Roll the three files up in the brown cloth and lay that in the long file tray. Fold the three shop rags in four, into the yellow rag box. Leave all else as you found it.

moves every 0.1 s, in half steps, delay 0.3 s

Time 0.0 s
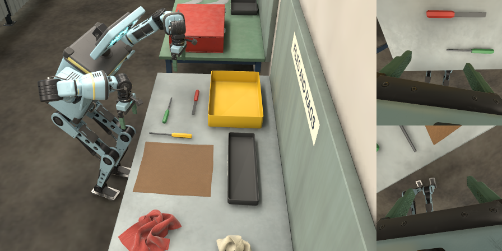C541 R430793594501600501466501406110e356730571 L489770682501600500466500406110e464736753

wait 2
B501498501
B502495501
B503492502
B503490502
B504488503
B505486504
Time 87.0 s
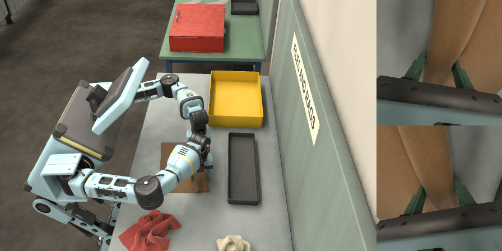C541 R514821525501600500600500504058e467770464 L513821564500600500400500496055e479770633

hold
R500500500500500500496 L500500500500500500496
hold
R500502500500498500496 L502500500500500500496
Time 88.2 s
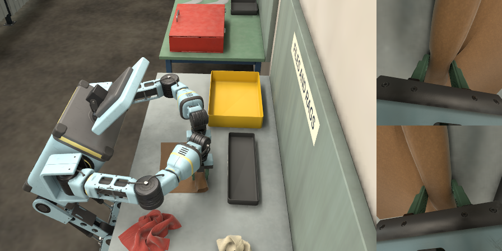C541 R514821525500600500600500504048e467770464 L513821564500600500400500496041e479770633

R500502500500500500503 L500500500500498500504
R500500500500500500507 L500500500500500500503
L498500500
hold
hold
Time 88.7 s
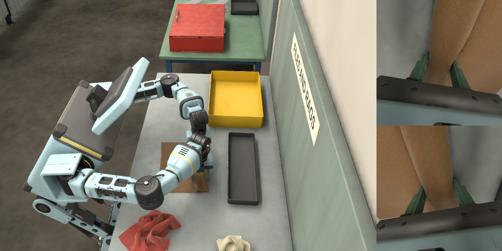C541 R514821525500600500600500504058e467770464 L513821564500600500400500496047e479770633

R500488500 L500488500
R500466500 L500468500
R500450500 L500452498
R500446500 L498448498
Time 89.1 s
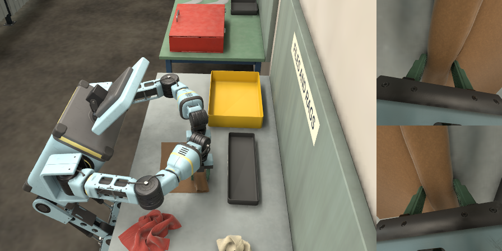C541 R514820525500600500600500504058e467769464 L513820564500600500400500496052e479769633

R490454500500500500492 L490456500500500500493
R473474500 L473474500
R452488496500500500492e488488472 L450488497500500500494e493484516
R429492495e483488461 L427492496
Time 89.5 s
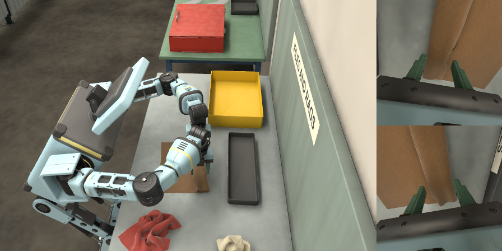C541 R513809525500600500600500504050e466764464 L512809564500600500400500496045e479765633

R409494496500500500493e480488457 L407492496500500502494
R401496495 L401494495
R407498494500500500492 L405496494500500500494
R419498493 L417498494
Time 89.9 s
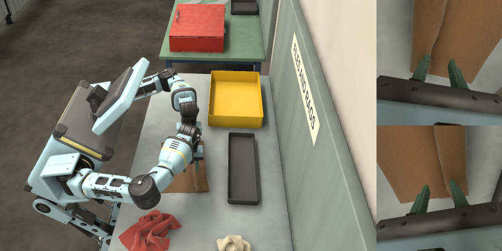C541 R499807524501600500600499504035e463762456 L497807563500600500400500496033e477762637

R434506496 L434506496
R452518498 L452516496e500500500
R471520500 L471518498
R489510498
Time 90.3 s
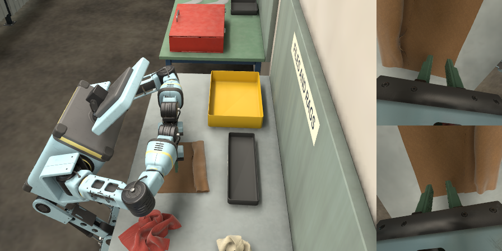C541 R480807523501600500600499504027e459762449 L478807562501600500400501496027e476761639

L498502500
R500500500 L500502500
hold
R495510505 L497510507
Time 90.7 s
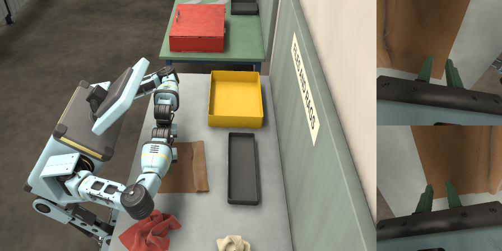C541 R477809523501600500600499504027e459763448 L475809562501600500400501496027e476761639

R484526512e503502505 L487526517
R479536515e506506509 L485536524
R482534512 L488534521
R492530508 L492528510
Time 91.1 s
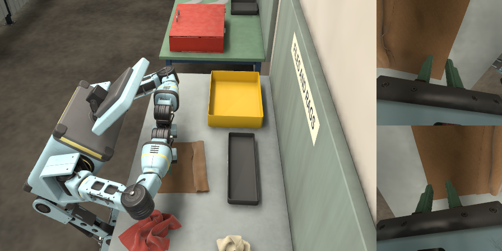C541 R475812524501600500600499504027e459763449 L474812564501600500400501496027e476763641

R497530503 L495528503500500502500
R500524500 L500522502
R500520500 L500518500
R498514500 L500512500
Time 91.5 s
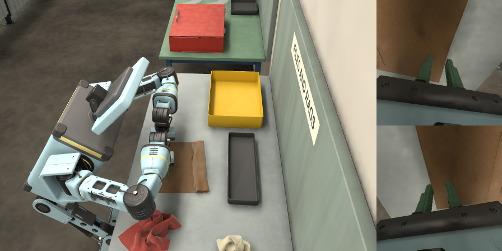C541 R473819526501600500600499504027e460766450 L472819567500600500400500496027e476766644

R500506500 L500506500
L500504500500500500497
hold
R500504500500500500497
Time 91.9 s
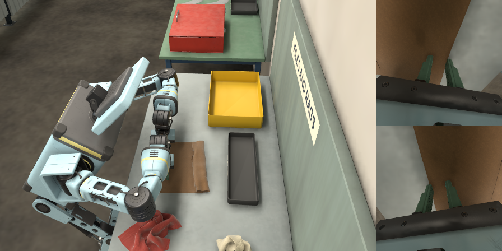C541 R473822526501600500600499504027e461768450 L472821567500600500400500496027e476768644

hold
hold
hold
R504504499500500500496 L504504499500500500496
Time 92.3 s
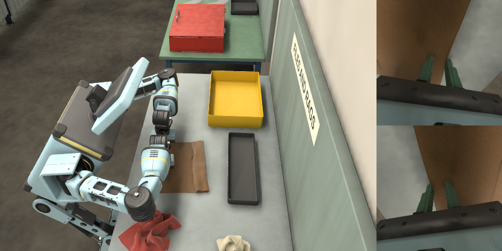C541 R472822526500600500600500504024e461768450 L472821567500600500400500496024e476768644

R508504500500500500490 L506504501500500500490
R510504500 L508504500
R508504500500500500496 L508504500500500500495
R508504500 L506504501
R508504500500500500497 L506504501500500500497
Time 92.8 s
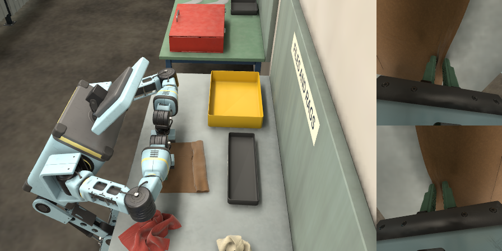C541 R473822526500600500600500504014e461768450 L472821567500600500400500496014e476768644

R506504501 L506504501
R504504501 L504504501500500502504
R504504499
hold
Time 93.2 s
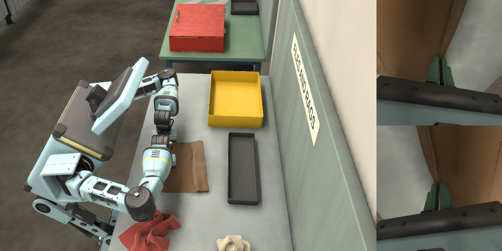C541 R475822526500600500600500504005e461768450 L474821567501600500400501496003e476768644

hold
R502504500500500498495 L502504500500500500495
hold
R502504500
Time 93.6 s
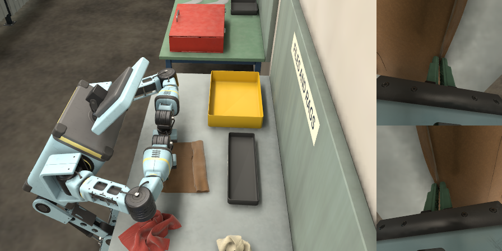C541 R475822526500600500600500504005e461768450 L474821567500600500400500496005e476768644

hold
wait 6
R504488499499500504500 L504488501501500504500
R508470500500500508500 L508472500500500508500
R515460501500500510500 L515462501500500508500
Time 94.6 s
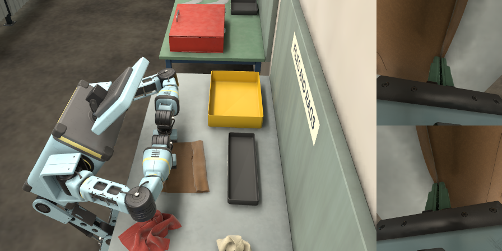C541 R475822526501600500600499504002e461768450 L474821567500600500400500496002e476768644

R519456502498498511500 L519458502500500508500e495480497
R529452502498500511500e504476520 L527452500500500510500e498478498
R539448502499500513500 L537448502499500513500e500482490
R550448503499500513500 L548448502499500515500e501484487
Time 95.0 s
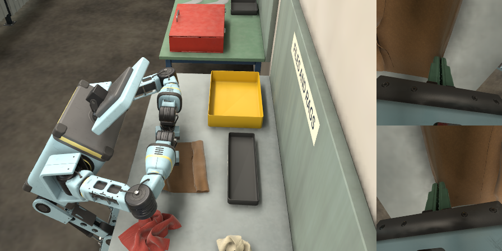C541 R478814526494600500600506505002e462766452 L477814567494600500400494496002e476766644

R558454504499500513500 L554454502499500515500
R564460504498500511500e512480544 L562460503500500510500
R566468504500500510500e508470547 L566470504500500508500
R568476503500500508500e508470554 L568478503500500508500e504482472
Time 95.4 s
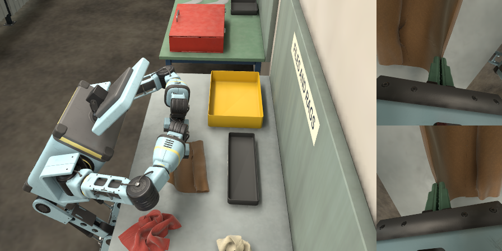C541 R489803527484599499599516505002e464761459 L487803567483599499402483496002e476762641

R571484505499500506500e509474559 L571486505499500506500e502476465
R573496504500500500500e509486558 L571494505500500500500e505488468
R570506503501500494500 L570506503501500494500e507500468
R566514502500500490500 L566514504500500490500
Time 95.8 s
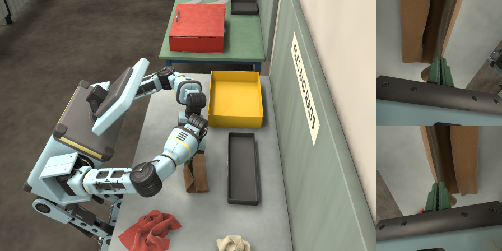C541 R504797528477597499597523505002e466755471 L502797568476597499403476496002e477758634

R562520503499500488500 L562520503501500487500
R558524504500500484500 L556526504502500483500
R552532503502500479500 L552532503502500479500
R544538503501500477500 L544536503501500477500
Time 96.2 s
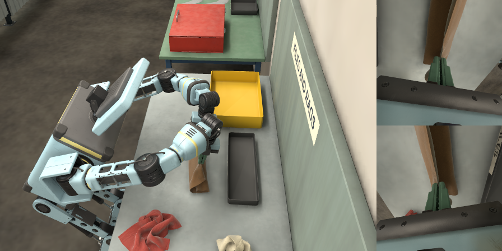C541 R518799528482598499598518505002e468757481 L517799569482598499402482496002e479759628

R537540502501500477500 L535540502501500477500
R531540501501500477500 L529542502499500478500
R525542503502500479500 L525542501500500480500
R519542502502500481500 L518542500502500481500
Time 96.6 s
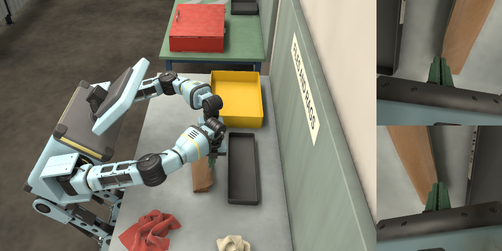C541 R528807529499600500600501505002e469760481 L526807569498600500400498496002e479762629

R513538501502500483500 L512538499500500484500
R506524501 L506524501500500490500
R502508502 L502508502
hold
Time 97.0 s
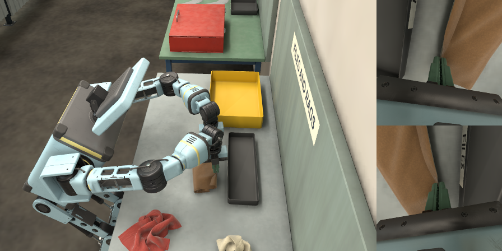C541 R533816529513599501599487505002e469764476 L531816569512599500401512496002e479766632

hold
hold
R506504499500500498500 L506504501
R514508499 L515508501
R516512500 L516512500
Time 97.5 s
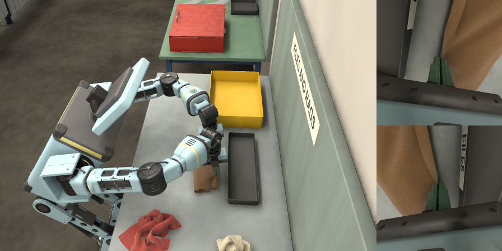C541 R533817529514599501599486505002e469765476 L531817569514599500401514496002e479767632

R515510503 L515510501
R509506502 L509506502
hold
hold
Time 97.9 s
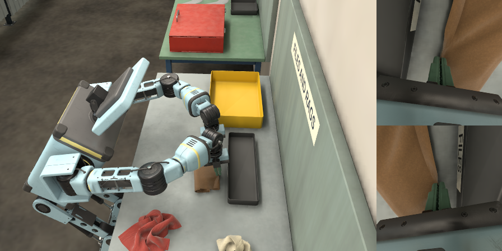C541 R536819529515599501599485505002e470766478 L534819569513599500401513496002e480768631

hold
R500500500500500500510 L502500500500498500510
R500500500500500500506 L502500500500498500506
L500502500
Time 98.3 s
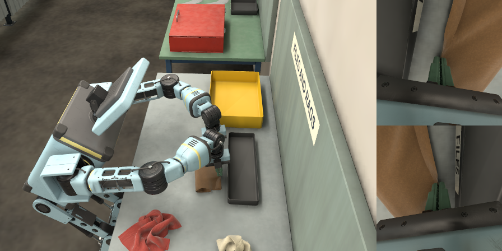C541 R537820529515599501599485505002e470766479 L535820569514599500401514496002e480769631

hold
R500502500500500500506 L500500500500500500506
hold
hold
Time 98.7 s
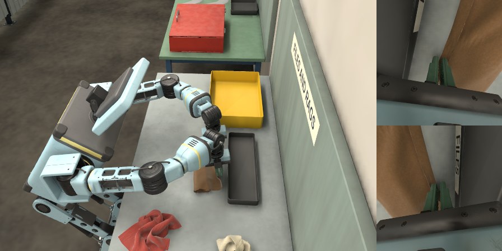C541 R537820529515599501599485505006e470766479 L535820569514599501401514496006e480769630

hold
R500494500500500502505 L500496500500500500505
R500486500499500504500 L498486500500500502500
R498472500499500504505 L498472498501500504505
R496458501501500504500e498478511 L498460498499502504500
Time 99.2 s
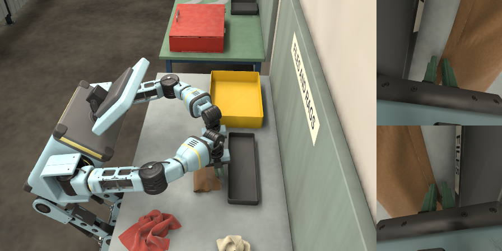C541 R537820529515599501599485505017e470767479 L535820569514599501401514496017e480769630

R498462500e495476507 L498464498
L498482500500500502500
R500498500
hold
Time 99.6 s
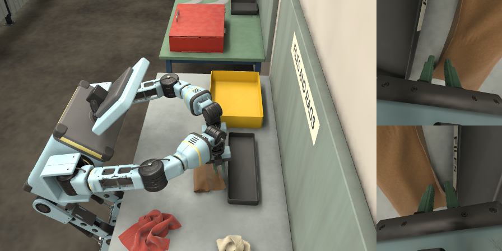C541 R536813529512599501599488505022e469762481 L534813569511599500401511496022e480765629

R500500498
R494500499498500502521 L496498499500500500521
R475494497499500504500 L476492495499500504500
R454486498499500506540 L455486491500500508536e494484511
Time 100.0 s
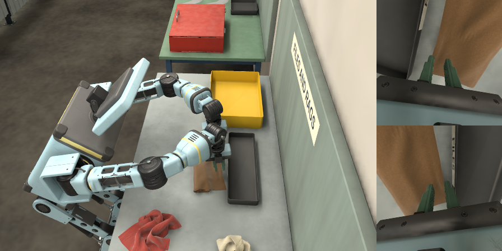C541 R536812529511599501599489505022e469762481 L534812569510599501401510496022e480765629

R446482496500500508527 L446484489500500508500
R444482498500500510534 L444482488500500508528
R447484499500500510500 L446484489500500510500
R452486498498500509500 L453486490500500510500
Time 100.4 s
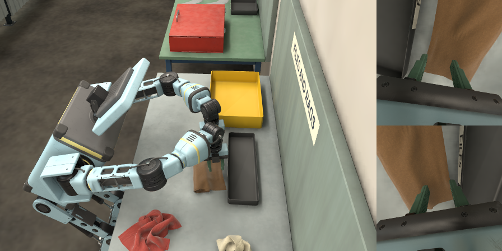C541 R529810529508600500600492505058e468760476 L528810568507600501400507496062e479763631

R471492498499500506500 L472492494
hold
hold
hold
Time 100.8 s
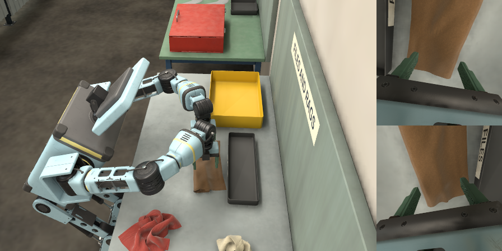C541 R518806528501600500600499505085e467758471 L517807566501600500400501496084e478762633

R494518499 L494518499
R489534498500500500497e499508488 L487534499500500500497
R491540498 L490540500
R492536502 L494536499
